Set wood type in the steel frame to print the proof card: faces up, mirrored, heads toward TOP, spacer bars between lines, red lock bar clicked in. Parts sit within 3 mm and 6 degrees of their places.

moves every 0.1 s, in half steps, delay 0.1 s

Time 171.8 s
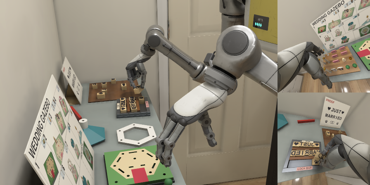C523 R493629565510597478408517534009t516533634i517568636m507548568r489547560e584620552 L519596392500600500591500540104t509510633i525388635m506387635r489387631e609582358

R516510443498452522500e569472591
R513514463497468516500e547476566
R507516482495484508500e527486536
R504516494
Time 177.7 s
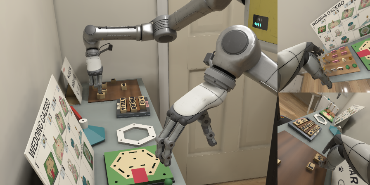C523 R448637583501600500511500401017t515528634i516575636m507547580r489544572e526575599 L519596393500600500591500540104t509510633i525388635m506387635r489387631e610582358

hold
R504496498
hold
hold
R504506498
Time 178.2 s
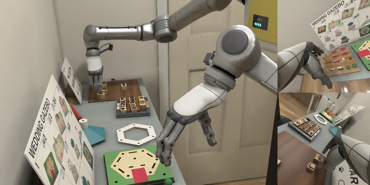C523 R448636583501600500511500401017t515528634i516575636m507547580r489544572e527575600 L519595393500600500591500540104t509510633i525388635m506387635r489387631e610582358

R506514496
R504518496
R502518498t500501500i500497500
R502512498t500504500i500494499
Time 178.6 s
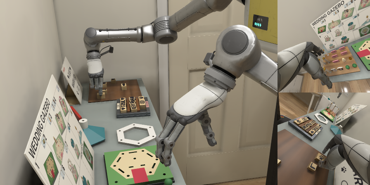C523 R448640583501600500511500401017t515528634i516575636m507547580r489544572e527576599 L519595393500600500591500540104t509510633i525388635m506387635r489387631e610582358

R504506500i500493499
Rt500504500i500494500
Rt500503500i500499500
Rt500502499i500498499r500500499
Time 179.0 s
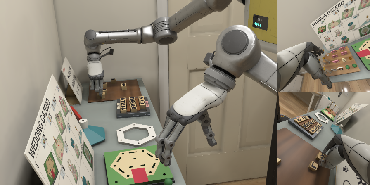C523 R448642583501600500511500401011t515531634i516569636m507547580r489544572e526577598 L519595393500600500591500540104t509510633i525388635m506387635r489387631e610582358

R502498498t500506498i501494498m500500498r500500497
Rt501510497i502489497m500500496
Rt501510497i502490497r500500497
Rt500511497m500500497r500500497
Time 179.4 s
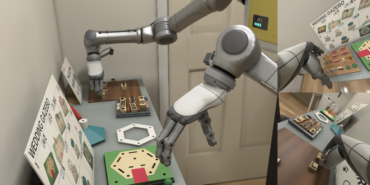C523 R448642583501600500511500401009t516532634i517568635m507548577r489544569e526577598 L519596393500600500591500540104t509510633i525388635m506387635r489387631e610582358

Rt501510498m500500497r500500497
R502496498t501510498m500500497r500500497
Rt501510498m500500497r500501497
R502496498t501510497m500500497r500501497
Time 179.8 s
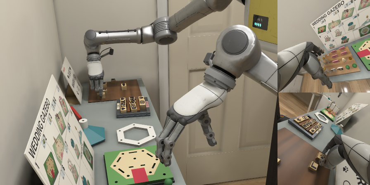C523 R448642583501600500511500401009t516532634i517568635m507548574r489544565e526577598 L519595393500600500591500540104t509510633i525388635m506387635r489387631e610582358

hold
Rt501510497m500500497r500501497
hold
R502480500t501510498m500501497
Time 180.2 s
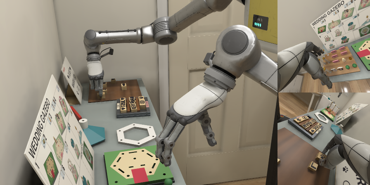C523 R448642583501600500511500401009t516532634i517568635m507548570r489545561e526577598 L519595393500600500591500540104t509510633i525388635m506387635r489387631e610582358

R502454500
R509440493502506502500
R521446482506518500500
R541464467512536499500
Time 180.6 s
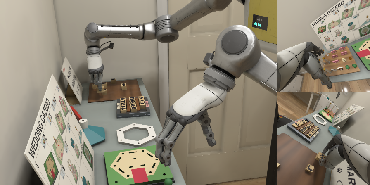C523 R449633582500600502507502400010t516532634i517568635m507549568r489546560e529576601 L519596393500600500591500540104t509510633i525388635m506387635r489387631e610582358

R560484448518556497500
R573496435520570498500e597548523
R580498428516578497500e594556505
R582498426510580497500e587562486
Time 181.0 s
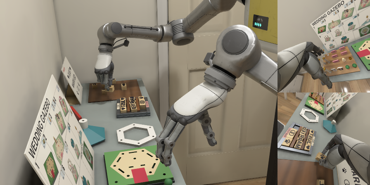C523 R462629571506599515465516408010t516532634i517568635m507549568r489546560e546582609 L519595393500600500591500540104t509510633i525388635m506387635r489387631e610582358

R584500428504580498500e585568468
R583502430498580502500e590576451
R585502432493580508500e597584431
R583500434493578514500e605584412
